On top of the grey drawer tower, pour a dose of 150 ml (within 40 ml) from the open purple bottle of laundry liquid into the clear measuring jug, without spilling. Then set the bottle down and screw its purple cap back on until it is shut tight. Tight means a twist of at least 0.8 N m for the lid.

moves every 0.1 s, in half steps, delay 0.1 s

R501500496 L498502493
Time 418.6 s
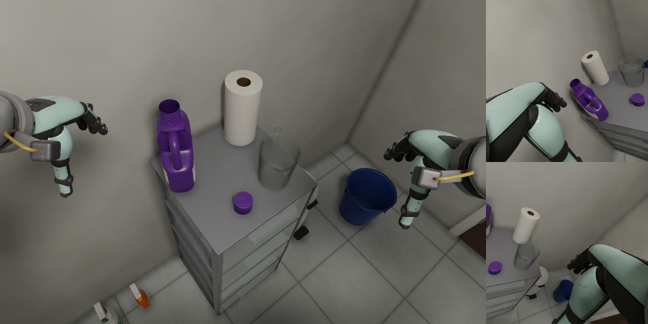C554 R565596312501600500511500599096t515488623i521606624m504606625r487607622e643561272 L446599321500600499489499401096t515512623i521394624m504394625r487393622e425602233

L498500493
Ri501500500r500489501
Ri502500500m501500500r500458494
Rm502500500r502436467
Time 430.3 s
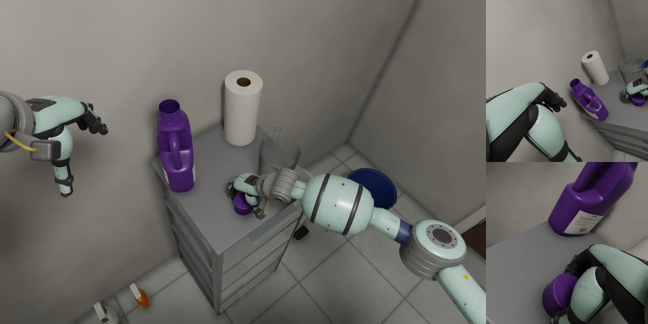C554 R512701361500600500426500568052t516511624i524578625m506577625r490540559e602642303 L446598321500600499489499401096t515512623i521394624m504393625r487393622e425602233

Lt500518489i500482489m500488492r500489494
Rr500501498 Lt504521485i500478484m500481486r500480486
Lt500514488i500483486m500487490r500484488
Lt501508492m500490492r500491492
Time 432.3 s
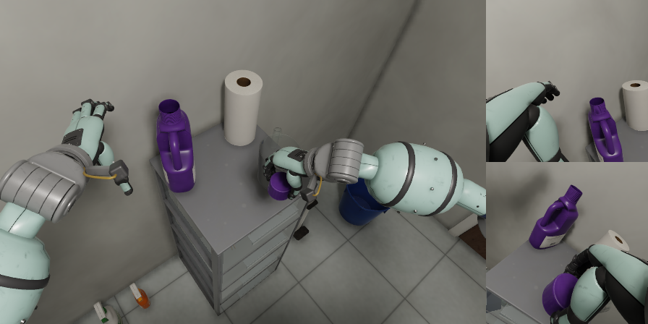C554 R535651346500600500436500577051t516511624i524578625m506577625r490544555e630613305 L451618339522588543542531415096t515534608i521372608m504371609r487370605e424608220

R555418470498512499500 L509534524519476481500r500501501
R556420477500514500500e541460485 L509536524518476483500i500501501m500501501
R559420482500514500500 L509536524520474484500
R561418487500516500500 L511536523521474482500i500501500
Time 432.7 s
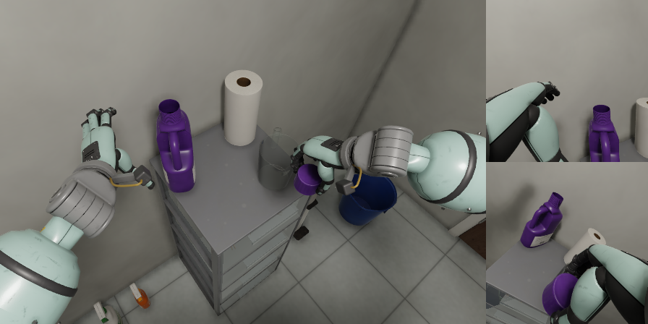C554 R547633341500600500444499583051t516511624i524578625m506577625r490544555e640603301 L453626346523578559561535429096t515535608i521372609m504371610r487371606e423610222

R560422491498516499500 L512536521521476482500t500499500i500501500
R549434493498514499500 L512540521519476481500
R535452495501510498500 L512542519519474481500
R518474496501506498500 L511544517520474484500
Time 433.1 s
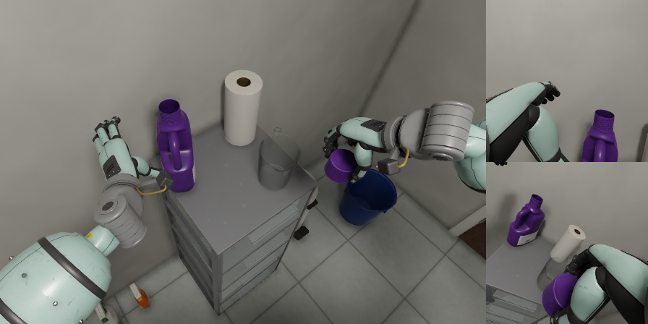C554 R558620340500600500453500588051t516511624i524578625m506577625r490544555e646596297 L456634352520565573577535447096t515534608i521373609m504372610r487371606e422615230

L512546515520474484500i500500501m500501501r500501501
L515546512519476481500i501500500m500501500
L516548510519476481500t500496503i500503502m500502501
L514550509519474481500t500501500i500501500m501500500
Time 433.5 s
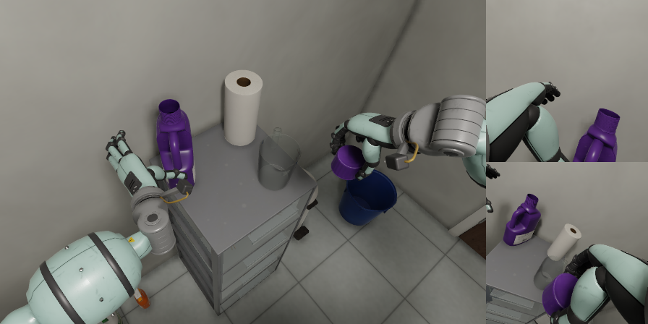C554 R559618340500600500454500589051t516511624i524578625m506577625r490544555e647595297 L459644355513551585590531468096t515534608i521374610m504373611r487372607e422622242

L516550510519474481500t500498502i500502502m500501501r500501500
L516552508518474483500t500501500i500499500m500500501
L516554508518474483500t500498502i500501501
L516552508519476481500t499500500i500499499
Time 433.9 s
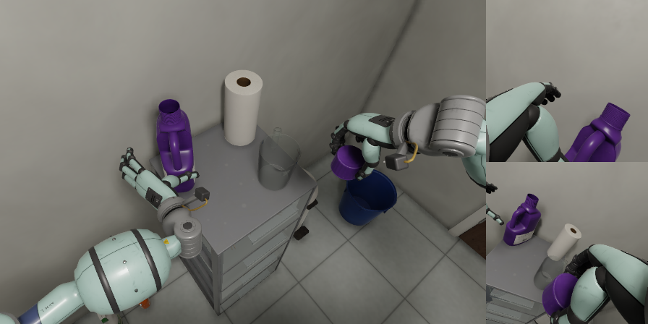C554 R559619340500600500454500589051t516511624i524578625m506577625r490544555e647595297 L462655358501538593597522490096t516532610i521374611m504373612r488373607e425633257

L518550508518476483500i500501500r500500501
L516542508517478487500i500499500e540586562
L511534506515482488500e540594539
L506534502511484487500e540594524
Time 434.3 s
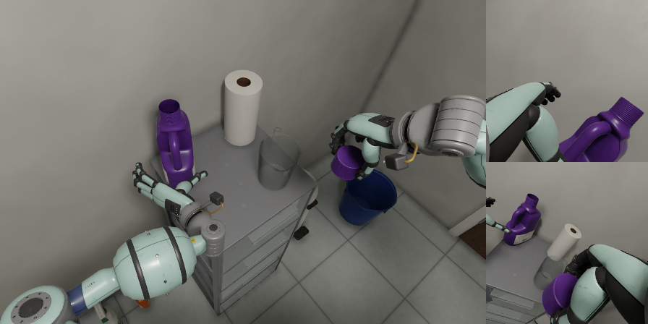C554 R559619341500600500454500589051t516511624i524578625m506577625r490544555e647595297 L465664361490526596599512507096t515533610i521374611m504373612r488373608e431648267

L506534502511484487500i500501500e545592522
Rt502513499i500494500m499493499 L509534503512482489500e554594523
L509528503511484491500e552582520
L506522502509488492500e544564515
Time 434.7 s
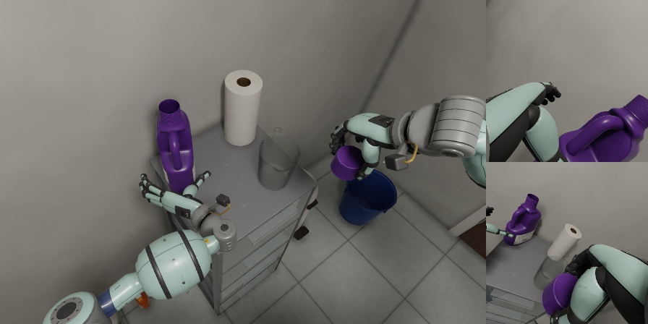C554 R559619340500600500454500589051t516511625i524578626m506576625r490544555e647595297 L467671362480519596598502519096t515533610i521375611m504373612r488373608e439665269

L503512499506494496500e532540513
L501502498
hold
hold
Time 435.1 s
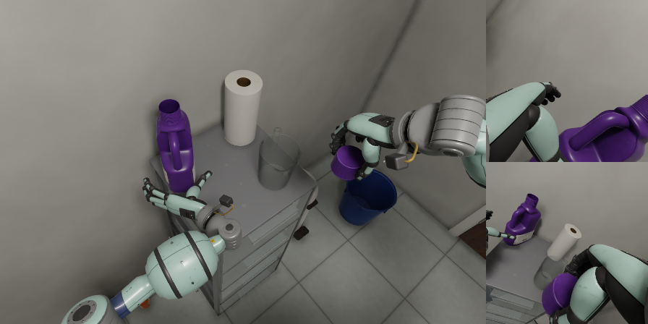C554 R559618340500600500454500589051t517511625i524578626m506576625r490544555e647595297 L467673362478517596598500522096t515533610i521375611m504373612r488373608e441669269

Rt499513499i500494499m500494499
hold
L499498496
L498498493
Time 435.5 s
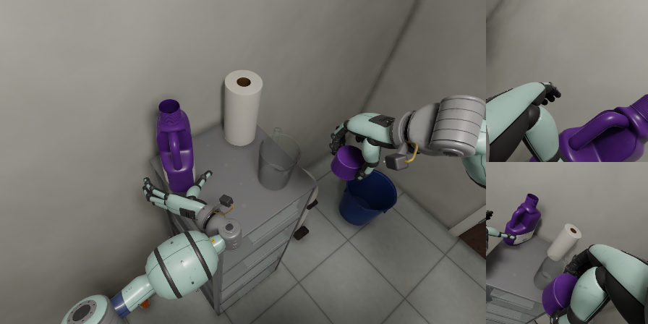C554 R559619340500600500454500589051t516511625i524577626m506576626r490544555e647595297 L468673363478517596598500522096t515533610i521375611m504373612r488373608e441669269

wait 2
L499498497
hold
L497498503t500498502i500501501m500502501r500502501
L495496515500502500500t501497502e521522512
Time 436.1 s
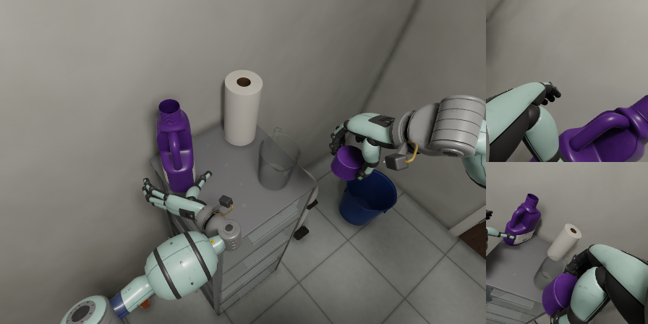C554 R559619340500600500454500589051t515511625i524577626m506576626r490544555e647595297 L467673362478517596598500522096t515533610i521375611m504373612r488373608e441669269

L493496532t501500500i500499500m500501501e530534512
L488500549500504500500t500498502i500502502m500503503r500503503e540540518
L486500561t500495504i500506505m500506505r500506505e549544523
L486498561t500491506i500510507m500509506r500509507e556546528
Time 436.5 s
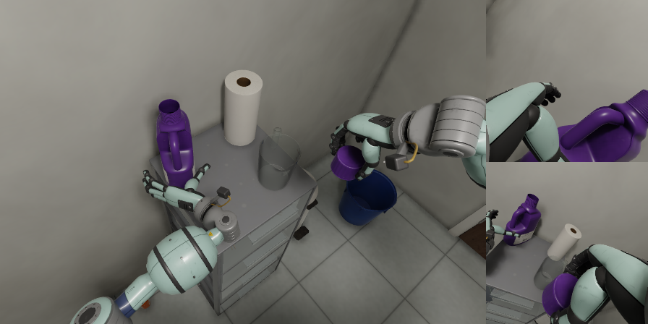C554 R559619340500600500454500589051t515511625i524577626m506576626r490544555e647595297 L466673371481517597598500520096t515530612i521376612m504376614r488376610e446675270

L487498557t500490506i500511508m500511507r500510507e559544531
L490498547i500511507m500510507r500506504e557536532
L492498535t500495503i500505503m500505503r500506503e549526530
L493498525t500496502i500504502m500504502r500504502e542518527
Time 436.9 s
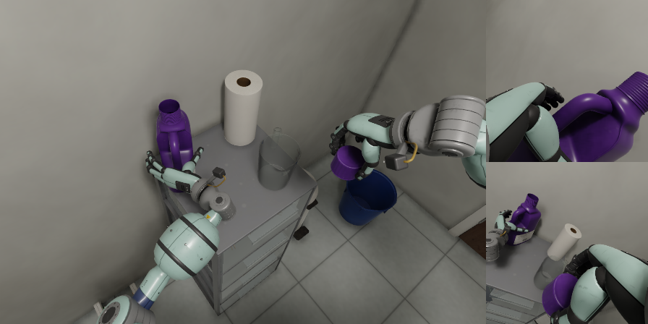C554 R559619340500600500454500589051t515511625i524577626m506576626r490544555e647595297 L463673384481517597598500519096t515520619i521388621m504388622r488386618e455682274

Rt502513499 L495498515t500496502i500503501e533512522
Lt500492502i500511504m500507502
Lt500505497i500501500m500500501
Lt500502500i500499500m500500501r500502501
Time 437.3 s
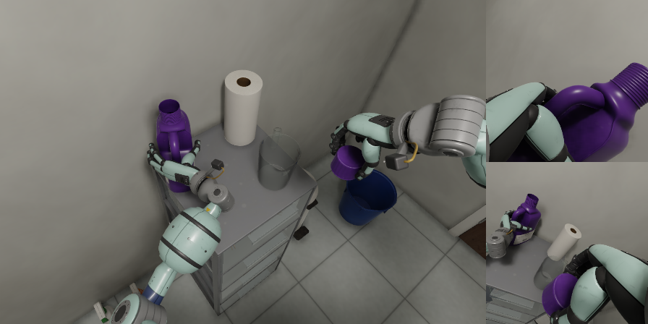C554 R559619340500600500454500589051t516511625i524577626m506576626r490544555e647595297 L462673387481517597598500519096t515513621i521396624m504393624r488390619e458684274

Lt500500501i500499500m500502501r500504502
Lt500499501i500501501m500505501r500504502
Lt500497502i500503502m500505501r500504501
Lt500496502i500502501m500505500r500504500
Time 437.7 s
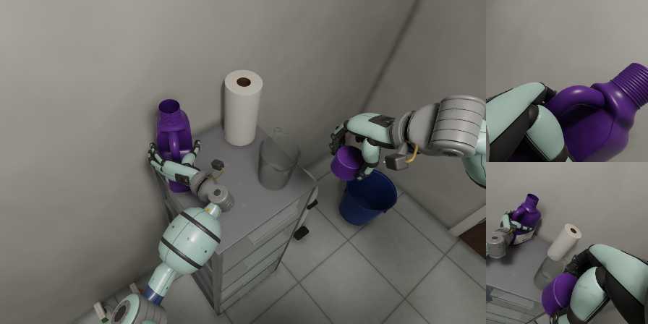C554 R559619340500600500454500589051t517511625i524577626m506576626r490544555e647595297 L463673387481517597598500519096t515515621i521394624m504395625r488393621e458684274

L499498497i500503501m500505500r500505500
Lt500494502i500505501m500505500r500505500
Lt500499500i500499499m500505500r500506500
Rt500513499i499494499 Lm500505500r500506500
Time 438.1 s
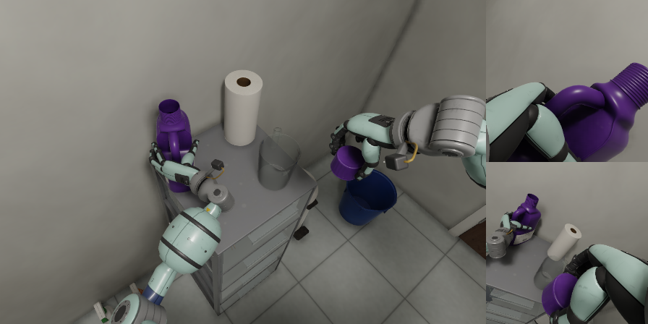C554 R559619340500600500454500589051t517511625i524577626m506576626r490544555e647595297 L462673387481517597598500519096t515512623i521399626m504401625r488399621e458684274

Lt500501500m500505500r500506500
Lm500505500r500506500
Lt500484503i500503501m500503500r500501500
Lt501464504i500513503m500508500r500503501
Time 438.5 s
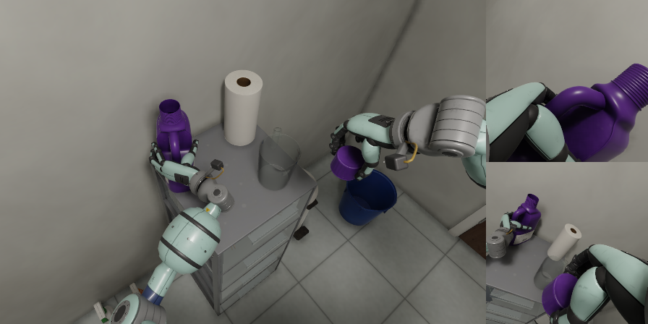C554 R559619340500600500454500589051t516511625i524577625m506576626r490544555e647595297 L462673387481517597598500519096t515513623i521399626m504405625r488405621e458684274

Lt502447499i499524503m500513499r500504501
Lt501449497i499527503m500517499r500510501
Lt501451496m500519498
hold
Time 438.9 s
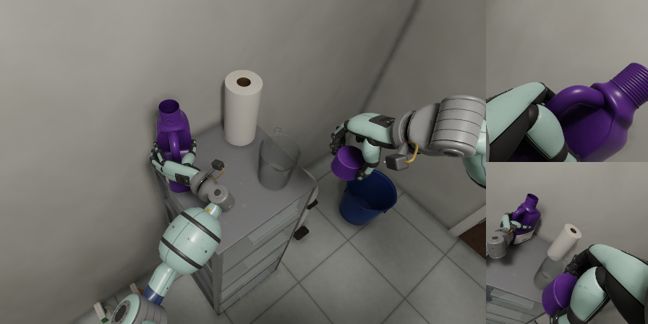C554 R559619340500600500454500589051t516511625i524577625m506576626r490544555e647595297 L463673387481517597598500519083t516503625i520404627m504405625r488405622e458684274

Lr501510500
hold
hold
R499492497t499513499e497500503 L500492500e516494516
R499478497e497486503 L500478500e516480516
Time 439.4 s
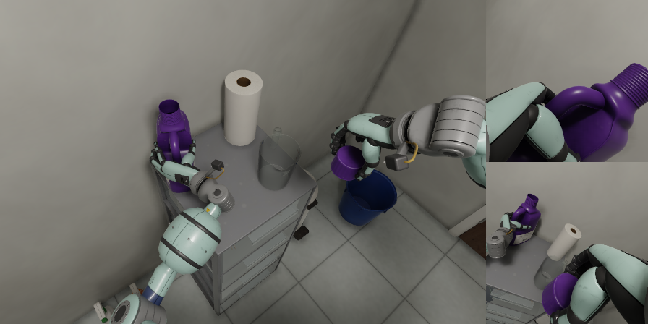C554 R559618340500600500454500589051t516511625i524577625m506576626r490544555e647595297 L463673387481517597598500519082t516503625i520405627m504406625r488406622e458683274

R499458497e496472505 L499458497t499453496m501517499r500510500e516464516
R500446494e494464506 L498438495e513454517
R501444490e494464504 L501432492t505452497i500521502e512452519
R503452491e496470505 L501438492e513456517
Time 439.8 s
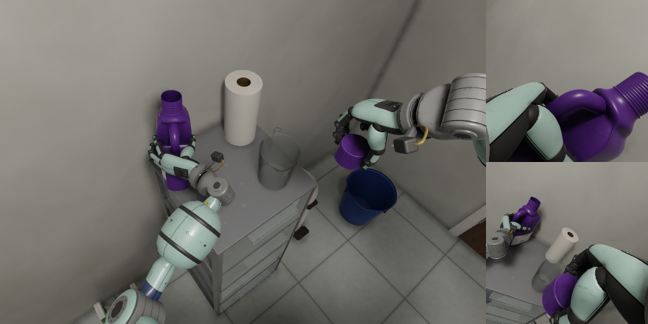C554 R559608341500600500454500589051t515511625i524577625m506576626r490544555e646585296 L462663387481518597598500519083t510504624i520405627m503406625r487405621e458675275

R502458494e496472507 L500448494e514458515
R501460496e497472508 L499452496t507452497e514458515
R499462496e497472508 L499458496e514460513
R500474494e499480508 L500468494t508451497e517464512
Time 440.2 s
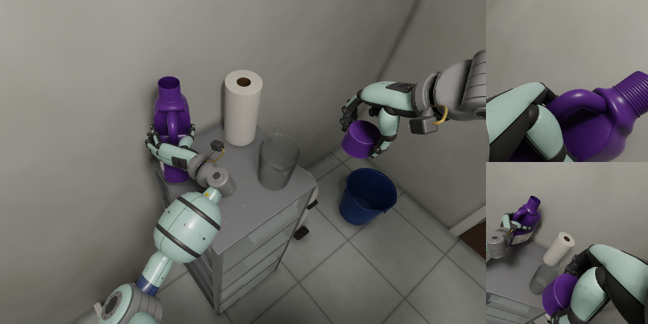C554 R559599341500600500454500589051t515511625i524577625m506576626r490544555e646576296 L462654387481517597598500519083t511504624i520405627m503406625r487406621e458665275

hold
hold
Lt507451497r501509501
hold
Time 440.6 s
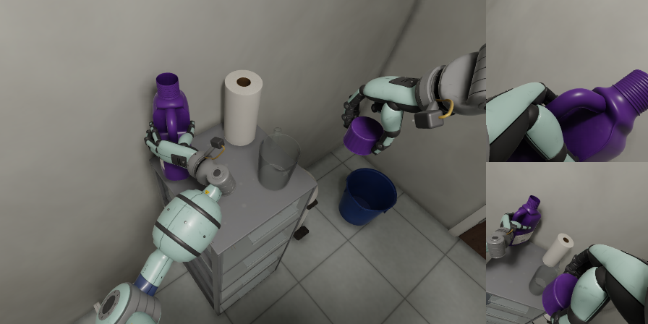C554 R559599341500600500454500589051t515511625i524577625m506576626r490544555e647574297 L462653387481518597598500519084t512504624i520405627m503406625r487406621e458663274

hold
R501494492 L509492492502502507500r501511501
L518496489500502517500
Rt502513499 L529502489500504525500
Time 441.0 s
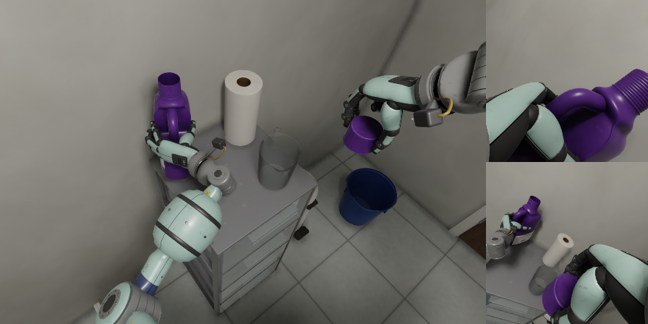C554 R559598341500600500454500589051t515511625i524577625m506576626r490544555e647574297 L464653387481517597598504518083t513504624i520405627m503407625r487406622e458663274

L535502491500504532500
L539506492498504535500
L539506492498504535500
L539504490498506535500e517502518
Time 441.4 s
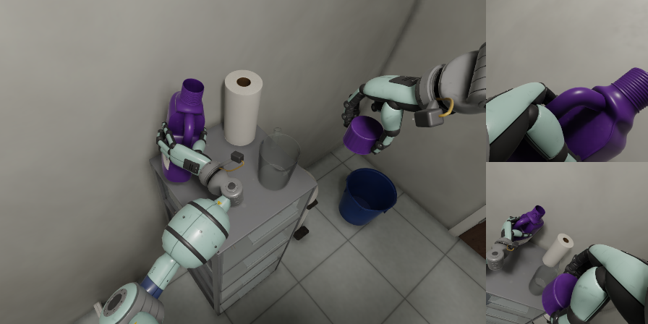C554 R559598341500600500454500589051t516511625i524577625m506576626r490544555e647574297 L472656386481514597594530515084t516505625i520405627m503407626r487407622e460665274

L540504488500506536500e514500520
L537504490500504536500t501451497m502515499r502508500e517502518
L537504490500504536500e519502517
L537504490500504538500t498451497r502507500e519502517
